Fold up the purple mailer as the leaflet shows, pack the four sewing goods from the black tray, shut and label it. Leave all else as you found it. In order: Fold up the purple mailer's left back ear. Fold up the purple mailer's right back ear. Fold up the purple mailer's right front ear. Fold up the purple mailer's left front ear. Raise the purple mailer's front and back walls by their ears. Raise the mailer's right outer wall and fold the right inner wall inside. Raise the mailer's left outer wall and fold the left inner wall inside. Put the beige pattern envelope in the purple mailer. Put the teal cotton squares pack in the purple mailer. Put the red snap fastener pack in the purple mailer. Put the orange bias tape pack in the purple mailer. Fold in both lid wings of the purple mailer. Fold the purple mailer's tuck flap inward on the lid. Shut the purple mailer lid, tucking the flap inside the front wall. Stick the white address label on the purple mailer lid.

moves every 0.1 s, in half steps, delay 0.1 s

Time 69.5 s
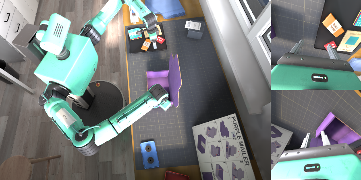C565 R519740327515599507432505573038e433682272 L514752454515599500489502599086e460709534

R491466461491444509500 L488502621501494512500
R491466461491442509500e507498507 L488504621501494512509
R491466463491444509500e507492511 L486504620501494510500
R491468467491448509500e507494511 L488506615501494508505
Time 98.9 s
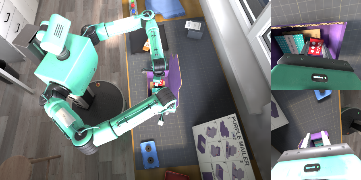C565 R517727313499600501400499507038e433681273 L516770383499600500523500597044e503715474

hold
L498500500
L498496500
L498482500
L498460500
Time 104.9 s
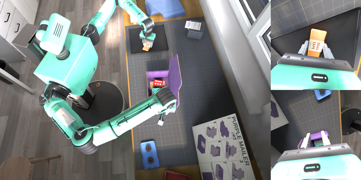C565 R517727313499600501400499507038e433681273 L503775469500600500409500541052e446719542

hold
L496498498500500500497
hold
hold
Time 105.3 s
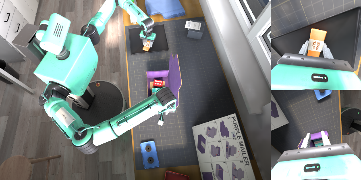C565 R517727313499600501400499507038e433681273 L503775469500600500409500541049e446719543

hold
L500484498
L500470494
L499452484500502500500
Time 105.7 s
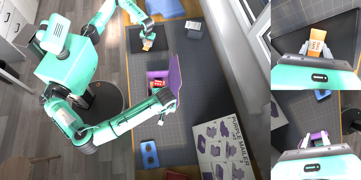C565 R517727313499600501400499507038e433681273 L503774469500600500409500541049e446719542

L500438472500508500500
L506436449500520500500
Re504502504 L510446425500532500500e573480460
L514456405500544500500e590472444
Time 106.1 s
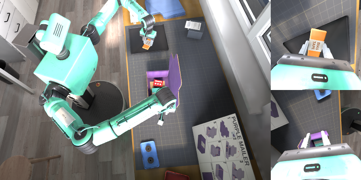C565 R517727313499600500400499507038e433681273 L504762461500600500413500550049e452718540

L517460394500550500500
L519464390500554500500
L517464390500554500500
L517464390500552500500
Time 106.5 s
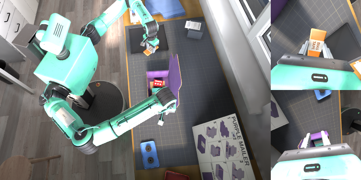C565 R517727313499600501400499507038e433680273 L508754439499600500438499578049e471712526

L517466388498550498500e576472405
L515472388498540498500
L515480388500528500500
L513490387500516500500
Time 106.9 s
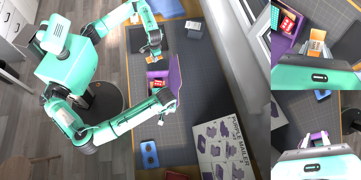C565 R517727313499600501400499507038e433681273 L512748416500600500466500594049e488707507

L511498385
L511500385e543488392
L510502383e537488387
L510502383e529492389
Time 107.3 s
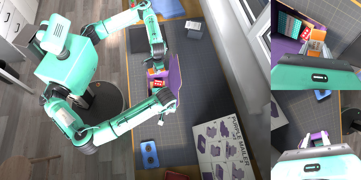C565 R517727313499600501400499507038e433680273 L515747394499600500471499596049e499704484

L509504387e523498388
L510510397e516504398
L509520413e511510411
L507526439e505512441
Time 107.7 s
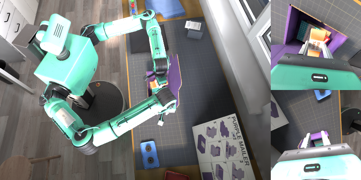C565 R517727313499600501400499507038e433680273 L517749367499600501471499596049e504703461

L505524465e503512464
L503514488e503514482
Le501508494
L498498502
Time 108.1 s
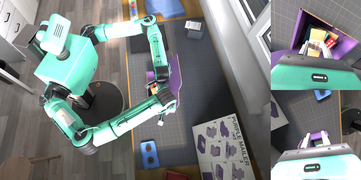C565 R517727313499600501400499507038e433680273 L519754360499600500471500596049e505705452

hold
L498498502500502500500
hold
L498522500
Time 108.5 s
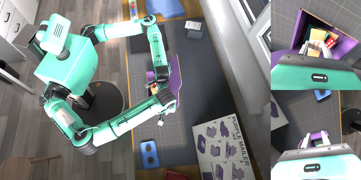C565 R517727313499600501400499507038e433680273 L519754361500600500471500596049e505705452

L500564500
L500580502
L498560502
L498530502500500498513
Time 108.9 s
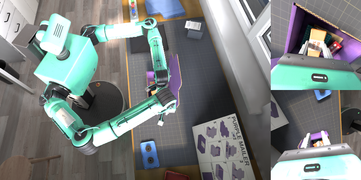C565 R517727313499600501400499507038e433680273 L519766361499600500471500596049e505711452

L496510500
hold
hold
L500490500
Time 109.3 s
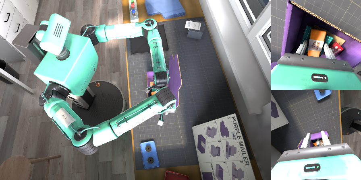C565 R517727313499600501400499507038e433680273 L519769361500600500471500596062e505713452

L498472500e498484500
L496448502e498472498
L497424506500504500500e496462502
L497416516500514500497
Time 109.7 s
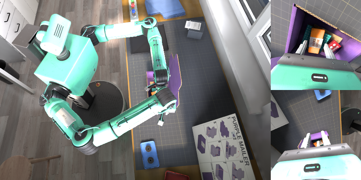C565 R517727313499600501400499507038e433681273 L519761361500600500472500596062e505710452

L495428531500526500500
L496442547500538500497
L497454556500548500500
L495462563500554500497
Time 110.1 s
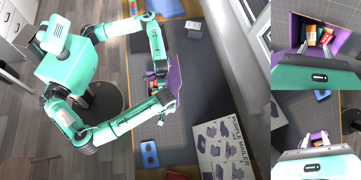C565 R517727313499600501400499507038e433681273 L518747368500600500494500600056e504703458

L493464563500554500500
L495464563500554500497
L495464563500554500500e488492551
L495464563500554500497e486492551
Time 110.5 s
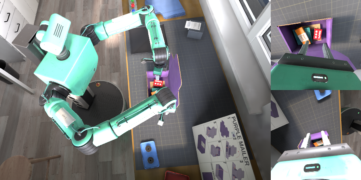C565 R517727313499600501400499507038e433681273 L517740381501600499534501594050e502702470

L493464563500554500500e486496549
R504496506 L495464563500554500497e486500547
R519494514500498500500 L495464561500554500500e484498547
R543490531500496500500 L499466558502554500497e482488544
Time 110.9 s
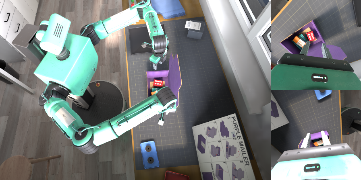C565 R518727313499600501400499506038e433680274 L516732395501600498568501573044e499701482

R568484547500494498500 L509466555502554500500e479476538
R585480557498492498500 L532466546500554500500e486482523
R591480561498490500500 L559466529500554500500e494480502
R579482554500492500500 L579470513500554500500e502474480
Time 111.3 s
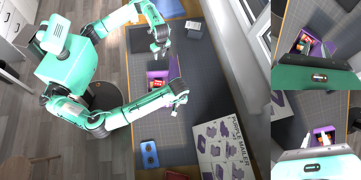C565 R531724322499600500400499502038e444681289 L519726405500600498589501546041e495697491

R553488538500494498500 L591470505502552498500e509480465
R528492518 L580474499502542498500e514488457
R508494505 L558480497502530498500
L534488497500518498500
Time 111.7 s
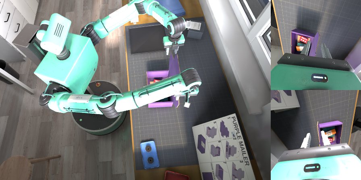C565 R544722331499600500400499498038e454684312 L539720407499600499600501508041e496693485

L512494499500508498500
hold
hold
hold
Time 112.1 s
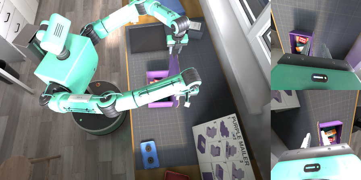C565 R544721331499600500400499498038e454684313 L542719407500600499600500502041e496693483

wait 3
R494498497
hold
hold
R496500500
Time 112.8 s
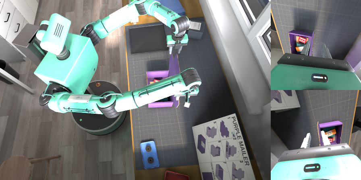C565 R544721330499600500400499498038e454684312 L542719407500600499600500503041e496693483

R494504500 L496502498
R484524499 L486522501500500502500
R476544498500502500484 L478542504502500504481
R478550498500504502500 L482550501502500506500
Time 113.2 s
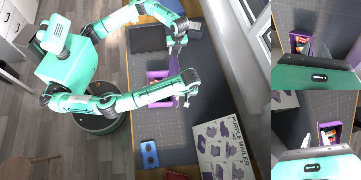C565 R543724331499600500400499498038e454685309 L541721407499600499600501503041e497694484

R488542499500502504500 L490542499
R494524499 L494524500
R496506500 L496506502
hold
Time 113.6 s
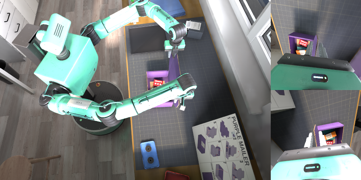C565 R541733331497600500400497499022e453688303 L539730408497600500600503503022e497698486

R496498498500500500478 L496496498500500500478
hold
hold
hold
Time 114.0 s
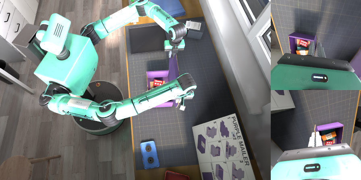C565 R541732331497600500400497499002e453688303 L539730408497600500600503503003e497698486

hold
hold
R488498501500524498500 L488498497500478500500
R478498502500546498500e488488479 L478498496502454498500e496492504
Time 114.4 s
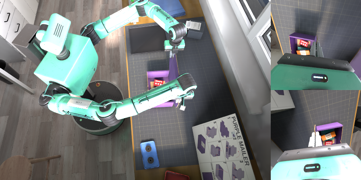C565 R540732331496600500400496501002e453688304 L539730408496600500600504504002e497698486

R472498502500556498500 L473496494502444498500e496490504
R472498504500556498500 L473496492500444498500e498492500
R473498508500556498500 L475498490500444500500e498494500
R473498508500556498500 L475496488500444500500
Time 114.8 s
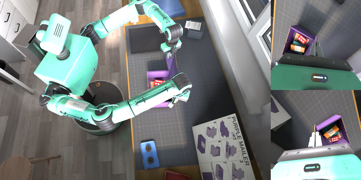C565 R536732331498600500406498535002e450685298 L534730407498600500592502538002e496696488

R475498510500556498500 L475496486500442498500
R475498512500556498500 L477498484502442498500
R477498514500558498500e492486495 L478498482500444498500
R477500516500558498500e492484497 L478498482500444498500
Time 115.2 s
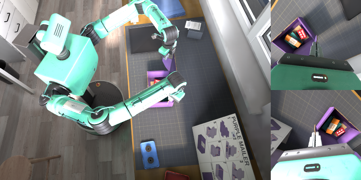C565 R531732334499600500428500570002e447682293 L530730404499600500569501572002e495695488

R479500516502556496500e492486495 L480498480500444498500
R481500516502556496500 L482500477500444496500
R483502517501556494500 L484500477500444496500e501488488
R486502519503556494500 L486500479498444494500e501486486
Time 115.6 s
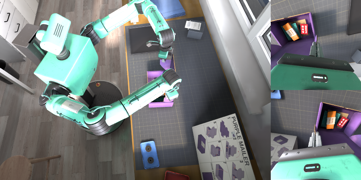C565 R527733338502600500467501595002e444678292 L526730399502600500529500596002e496693486

R488502519503556492500 L488500479498442494500e501488488
R487504517505554490500 L486502481497446490500
R477514508504536472500 L475512488498466474500
R460526499502514454500e440470433 L459524495498486454500
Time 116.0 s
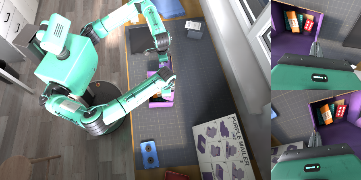C565 R525734343510600500505499600002e442674291 L523731395510600500491501600002e495690484

R451536492501504444500 L450532498500496446500
R455540492501502444500 L454536500502500446500
R463546491499500444500 L462540501502502446500
R467550491497498444500 L466544503504502446500
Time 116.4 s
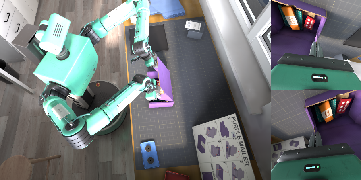C565 R516741343549587501506496600002e428668277 L514739395547588501491504599002e494688486

R471552492498498446500 L470546504504502446500e515502461
R477550492498498450500 L474546504502502448500e518508446
R483548493498500454500 L480544504502502450500
R489546493499500458500 L486540503502502456500
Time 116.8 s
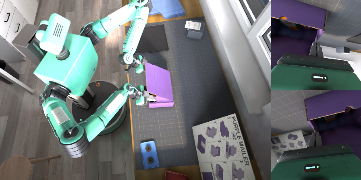C565 R510750342576565502501496600002e425672270 L509748395574567501494504600002e497689479

R494530495500500472500 L490526503502502470500
R496512496 L494508502501500486500
hold
hold
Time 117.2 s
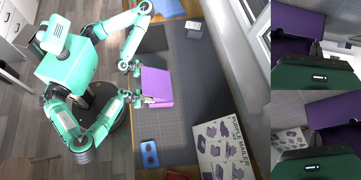C565 R509756342588548503499496600002e428685265 L508754395587550502496503600002e500692469

hold
hold
R505480494496502522500 L504476504500500520500
R511458493494500545500 L510454505501502542500e472470573
R516446497496500554500e479414536 L515444507500502552500e468468579
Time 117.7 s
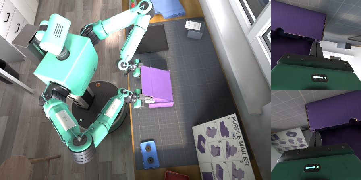C565 R509756342587549503499497600002e427681266 L508754395586551502496503600002e499691472

R520448496498502550520e496470518 L519446506500502550520
R520460494497500540500e509500509 L518456502499502540500
R514472497498498528518 L514468501500502526522
R498472500499498514500 L500472500501502514500
